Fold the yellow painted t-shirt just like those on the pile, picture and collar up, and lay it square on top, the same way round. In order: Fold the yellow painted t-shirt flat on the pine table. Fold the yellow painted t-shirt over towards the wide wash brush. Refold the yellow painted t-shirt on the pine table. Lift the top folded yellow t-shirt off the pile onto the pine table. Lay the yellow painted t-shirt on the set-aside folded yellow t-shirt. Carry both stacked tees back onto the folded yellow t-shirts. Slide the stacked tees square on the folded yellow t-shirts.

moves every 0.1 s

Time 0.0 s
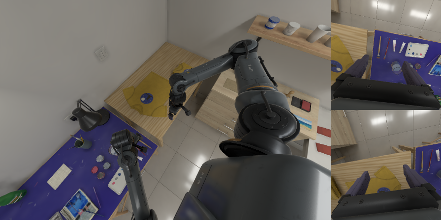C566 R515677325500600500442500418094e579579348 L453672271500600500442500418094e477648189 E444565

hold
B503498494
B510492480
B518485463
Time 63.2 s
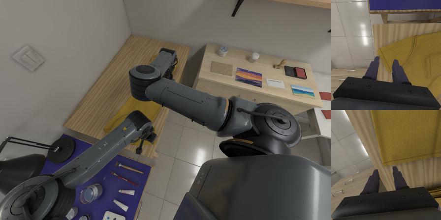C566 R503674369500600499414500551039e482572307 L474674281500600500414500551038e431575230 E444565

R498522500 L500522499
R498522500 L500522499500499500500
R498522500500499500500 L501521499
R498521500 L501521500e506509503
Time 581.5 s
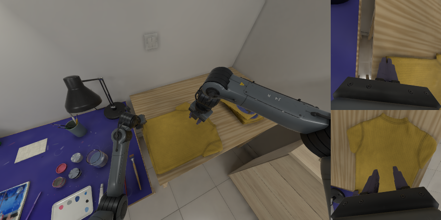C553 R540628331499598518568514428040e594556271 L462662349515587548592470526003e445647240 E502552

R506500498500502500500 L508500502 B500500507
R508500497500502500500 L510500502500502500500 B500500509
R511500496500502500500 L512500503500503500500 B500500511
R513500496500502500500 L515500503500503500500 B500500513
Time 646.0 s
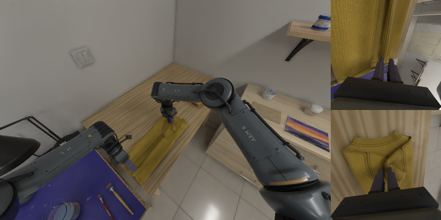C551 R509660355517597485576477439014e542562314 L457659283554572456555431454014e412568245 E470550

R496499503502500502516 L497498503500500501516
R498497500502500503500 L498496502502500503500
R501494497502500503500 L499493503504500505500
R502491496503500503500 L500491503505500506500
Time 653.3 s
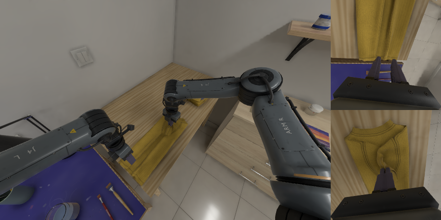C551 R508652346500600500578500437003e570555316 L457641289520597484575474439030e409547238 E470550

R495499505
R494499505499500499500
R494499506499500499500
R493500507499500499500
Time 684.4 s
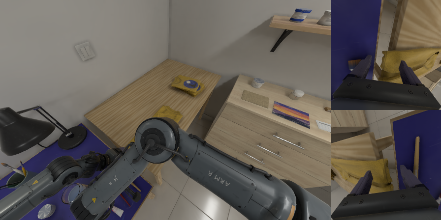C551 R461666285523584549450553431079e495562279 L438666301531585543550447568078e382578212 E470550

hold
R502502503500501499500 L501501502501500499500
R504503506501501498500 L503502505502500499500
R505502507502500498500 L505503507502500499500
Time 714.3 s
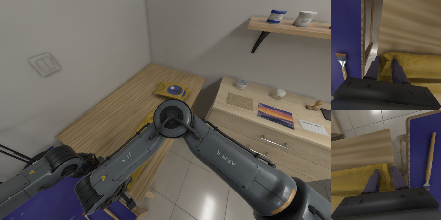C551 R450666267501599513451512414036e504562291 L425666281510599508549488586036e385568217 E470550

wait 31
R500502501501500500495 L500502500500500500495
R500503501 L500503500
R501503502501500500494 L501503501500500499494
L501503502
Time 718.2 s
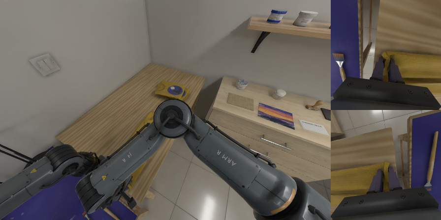C551 R451666268501599514451513414020e505562291 L425666283511599509550487586018e385568217 E470550

R503503504503500498494 L502504502502500499494
R503503505503500498500 L503503502502500498500
R503503504504500499495 L503503502503500498495
R504503505505500498500 L503504502503500498500
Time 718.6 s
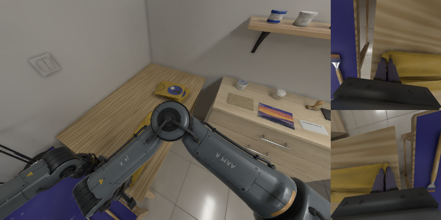C551 R451666269504598518451517415009e503562289 L426666284513598513549482585008e384569216 E470550

R503503503505500497497 L502504501504500497497
R503503503506500497500 L502503501505500496500
R503503502505500498497 L502504501504500497500
R503503503 L503504502503500499500
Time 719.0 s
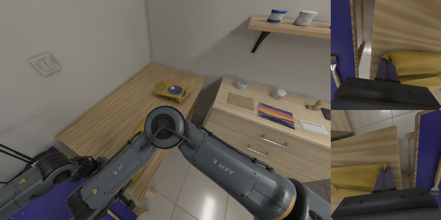C551 R452666270507596525452526416004e500561285 L426666284518597519548475584005e382570212 E470550

R503503503501500499500 L503503502501500500497
R503503503501500499504 L502503501500500499504
hold
L502504500500500500500
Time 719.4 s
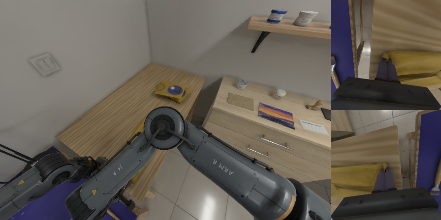C551 R452666270508596526452526416004e499561285 L427666285518596520548474584005e381571211 E470550

hold
hold
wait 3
R503502502500500500500 L502502500
R503501502 L502500500499500500500
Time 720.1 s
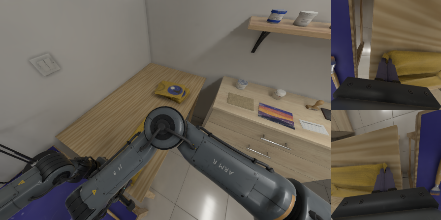C551 R452666270508596525452526416004e500561285 L427666285518596520548474584005e382570211 E470550

R503499501499500500500 L501498500
R502497500 L500496500499500500500
R500495498498500500500 L499494499499500501500
R499493497 L498492497498500501500
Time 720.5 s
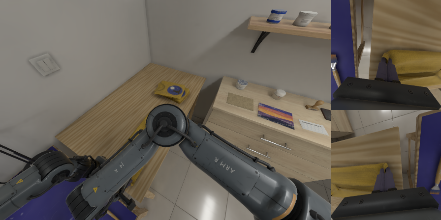C551 R452665270508597524452525416004e500560286 L427664285517597519548475584005e382569211 E470550

R498492496498500501500 L497491496498500501500
R497492495 L497491495
R497492495499500501500 L498492495499500501500
R497493495499500500500 L497494495498500501500
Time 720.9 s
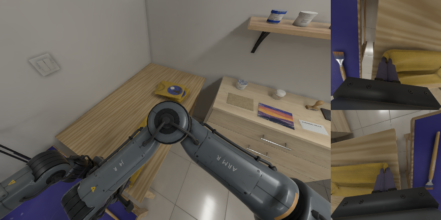C551 R451661268506597522452522415004e501559287 L425660282516597517548478585005e381567210 E470550

R499496498499500500500 L498497497
hold
L500500500
hold
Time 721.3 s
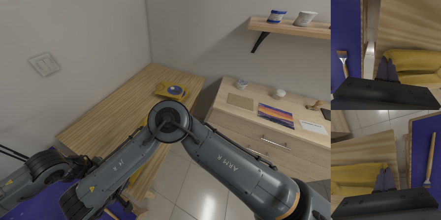C551 R451660267506598521452521415004e501558287 L425659281515598515548479585005e381566210 E470550

hold
hold
R498500497 L499500498
R497499495499501500500 L497499495499500501500
R496499493498501501500 L496499493
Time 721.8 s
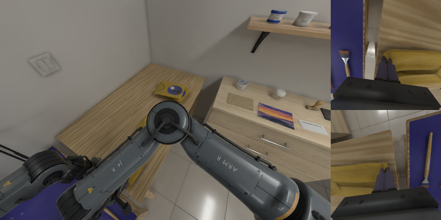C551 R450659266506598520451520415004e501558286 L424659280514598515549480585005e381566209 E470550

R496499492 L496499493499500501500
R496499492499500501500 L496500493498500501500
R495498491498500501500e497496495 L496499492
R494498491e497496495 L495499492498500501500
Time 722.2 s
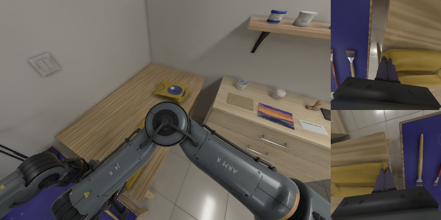C551 R448659262504598518451518415004e500558285 L422659277513598513549482585005e380565207 E470550

R494498492498500501500 L495499492
R495499492 L496499492498500501500
R496499492498500501500 L496499493
R496499492 L496499494
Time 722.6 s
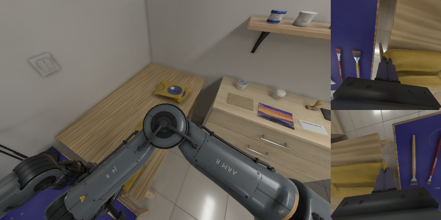C551 R445658259503599515450515414004e499558284 L420658274512599510549485586005e379565206 E470550

R497499494 L497500494499500500500
R498499497
hold
hold
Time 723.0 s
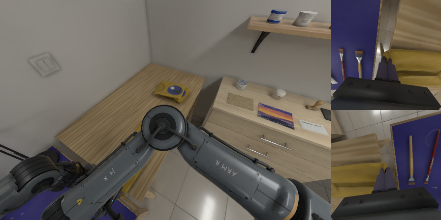C551 R445658258503599515450515414004e498558283 L420658272512599510549485586005e379565204 E470550

hold
hold
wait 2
R501497502499500501500 L501496502499500501500e501494503
R503493505 L502492505e504493508
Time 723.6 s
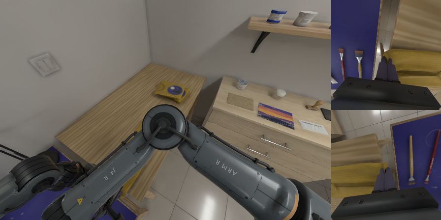C551 R445657258502599515450514414004e499558284 L420657273512599509549486586005e379564205 E470550

R504491507 L504491507e504493508
R504490507499500500500 L504491507
R504490507 L503490507499500501500
R504490508499500500500 L504489508
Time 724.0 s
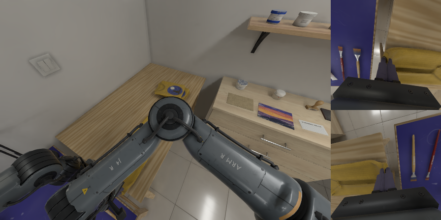C551 R446654261502599514450513414004e502555287 L421654275511599509549487586005e381561209 E470550

R505489510 L505489510
R506489510499500500500 L505489510499500500500
R506489511499500501500e511486507 L506489511
R506489512e511481504 L506489512499500501500
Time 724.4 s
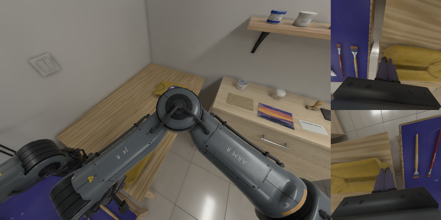C551 R449648266501599512450511414004e507551291 L424649280511599507549488586005e384559213 E470550

R507489513499500500500e513483506 L507489513
R508489514 L508489514
R508489516499500500500 L508489516500500501500
R509490516 L509489516
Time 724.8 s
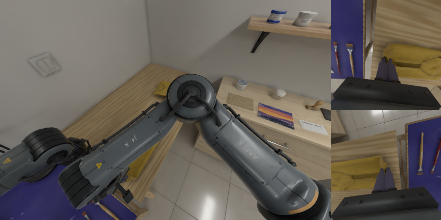C551 R453643272501599511450510414004e513545294 L427644286509599507550490586005e388556219 E470550

R510490517 L509490517499500501500
R510491518 L509491518e516486517
R510491518499500501500 L510492518500500501500e518483517
R510492519 L510492518e517488516
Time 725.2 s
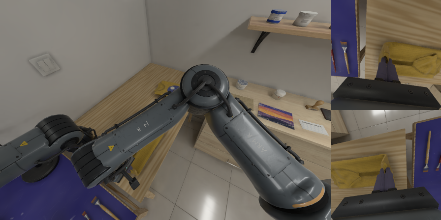C551 R457639280500599510450509414004e520542298 L432639294508600506550491586005e395551226 E470550

R510493519 L510493519500500501500
R510494518 L509493519
R510494518 L510494518
R510495518 L510495518501500501500
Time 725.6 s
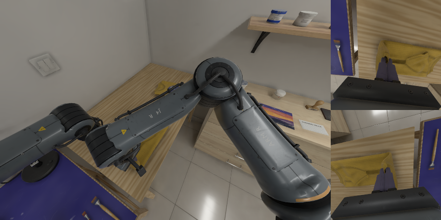C551 R462636288500599510450509414004e527541302 L436636302507600506550491586005e402549233 E470550

R510496518 L510496518
R509497517 L509497518
R509498517e511496504 L509498517
R509498517 L509498516
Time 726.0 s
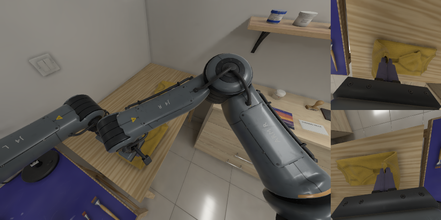C551 R466635296500599510450509414004e533540304 L441635310507600506550491586005e409549239 E470550

R509499516 L508499516501500501500
R509500516 L508500516
R508500516 L508500516
R507500515 L507500515
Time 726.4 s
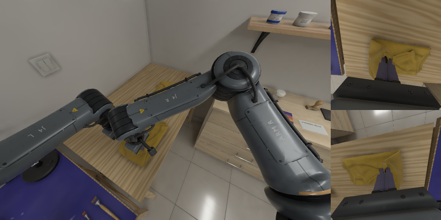C551 R470635303500599510450509414004e538540307 L445635317506600507550491586005e416550244 E470550

R507501514 L507501514500500501500
R507501513 L507502513
R507501512 L507502512
R506502512 L506501511501499501500
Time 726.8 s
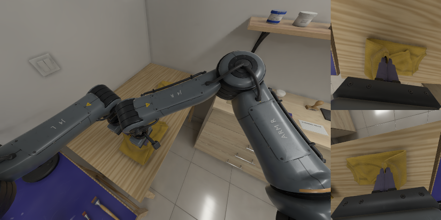C551 R473635308500599510450509414004e542540308 L448635323505600507550491586005e424551248 E470550

R506502511 L505501511
R505501509 L505501510
R503500505
L501500502
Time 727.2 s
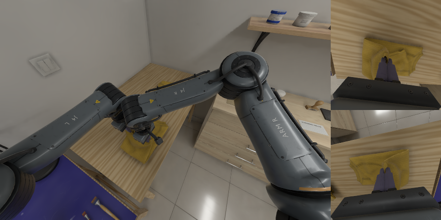C551 R476636312500599510450509414004e544541309 L450636327505600508549491587005e428552251 E470550

hold
hold
hold
hold
R500500500
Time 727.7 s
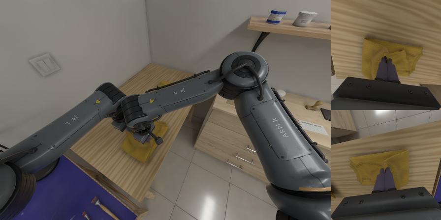C551 R475635312500599510450509414004e544541309 L450636327505600508549491587005e429552251 E470550

L499500499
R499500500 L498500499 B500500499
R497500499e496497497 L497500499 B500500497
R496500498500499500500 L495500498500499500500 B500500495
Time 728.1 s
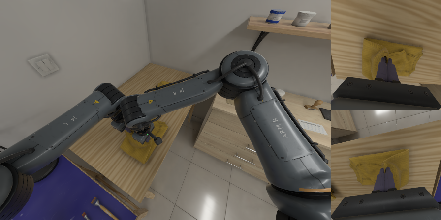C551 R475635312500599510450509414004e544540309 L449636327505600508549491587005e428552250 E470550

R495500498500498500500 L493499496 B500500493
R493500497500498500500 L492499495500498500500 B500500491
R492500496500498500500 L491500494499498500500 B501501490
R491500496500498500500 L489501494499497500500 B501501488
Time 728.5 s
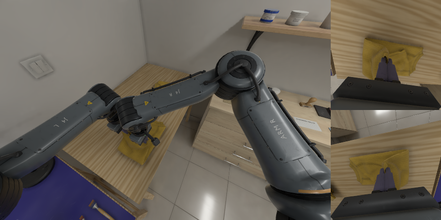C551 R471635311499599510453509412004e541540308 L445636324504600507547491588005e424552248 E470550

R489500496500497500500 L487500493500497500500 B500500486
R488500494500497500500 L488500491500497500500 B500500485
R488500493500497500500 L487500490500497500500 B501501484
R487500493500496500500 L484500490500496500500 B501501482
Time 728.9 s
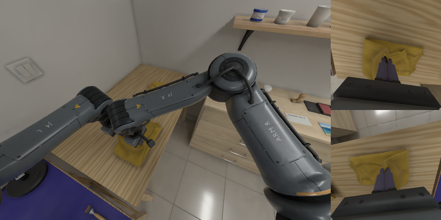C551 R466635308499599510458509410004e535540306 L439636320504600508542491590005e418551245 E470550

R485500493500496500500 L483499490500496500500 B501500480
R485500492500496500500 L484500488500496500500 B501500480
R485500491500496500500 L484500487500496500500e484496488 B501501479
R484500490500496500500 L482500486500496500500e484495487 B500501478
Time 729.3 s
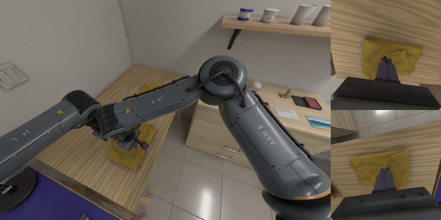C551 R459635305498599510463509407004e529541304 L432635315504600508536491593005e410551240 E470550

R483500489500495500500 L481500485500495500500 B500501477
R484500490500495500500 L482500485500495500500 B501500477
R484500490500495500500e485499490 L483500485499496500500 B501500477
R484500489500495500500e486497489 L482500485499496500500 B501501477
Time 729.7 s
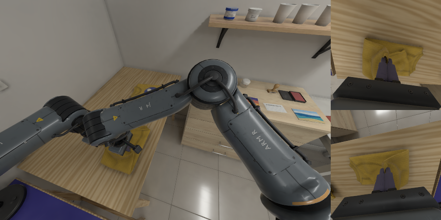C551 R453635301498599510470509405004e523541300 L425636310503600508530491595005e403550234 E470550

R484500488500496500500 L482500484500495500500 B501501476
R484500487500496500500 L482500483500495500500 B501501476
R485500488500495500500 L484500484500495500500 B501500477
R486500489499495500500 L485500484500495500500 B501500478
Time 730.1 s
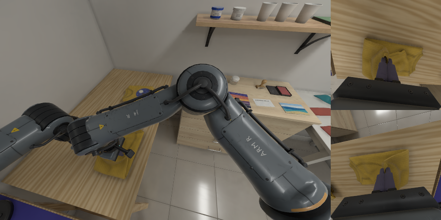C551 R445635295497599510478509403004e516541295 L416636302503600509522491597005e395550226 E470550

R487500489499496500500 L486500484500496500500 B501501478
R487500488500496500500 L486500484500496500500 B501501479
R487500488500496500500 L486500484500496500500 B501501480
R488500490500496500500 L487500485499496500500 B500500481
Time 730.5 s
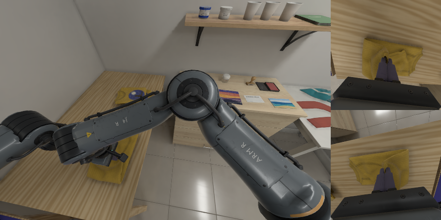C551 R439635290496600509484509402004e511542292 L410636295502600509516491598005e390551219 E470550

R489500490500496500500 L489500486499497500500 B500500482
R491500490500497500500 L491500487500497500500 B501500484
R491500491500497500500 L491500488500497501500 B501501485
R492499492 L490500490500497500500e495497489 B500501486
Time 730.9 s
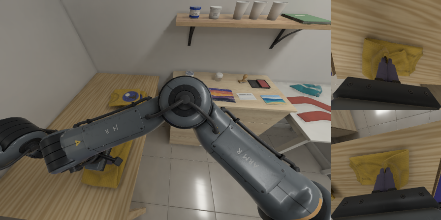C551 R434635286496599509489509401004e507543288 L405636289501600509511491599005e386551214 E470550

R493500493500498500500 L492500491500498500500 B500500488
R495500494500498500500 L495500492500498500500 B501500490
R496500495500498500500 L496500494 B501500492
R496499497 L495500495500499500500 B500500494
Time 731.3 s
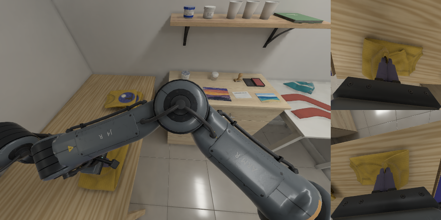C551 R432635283496599509492509401004e505543286 L403635286501600509509491599005e384550210 E470550

R497500497500499500500 L497500496500499500500 B500500495
L499500497
hold
hold
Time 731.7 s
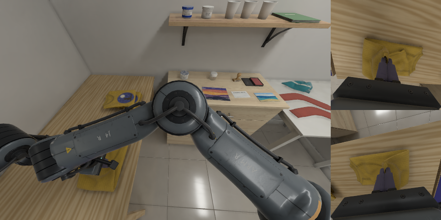C551 R432635283496599509492509401004e505543285 L402635285501600509508491599005e384550209 E470550

hold
hold
hold
R500501505 L500501505
R500502510 L500502510500500501500e506496510
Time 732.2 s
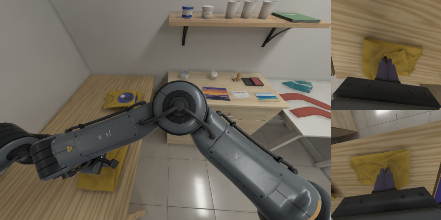C551 R432635283496599509492509401004e505543285 L402636286501600509508491599005e384550210 E470550

R501503513 L501503513e508493512
R501504514501500500500 L501503514501500501500e508495512
R500504514 L500504514501500501500e507498511
R500504515 L500504514501499502500
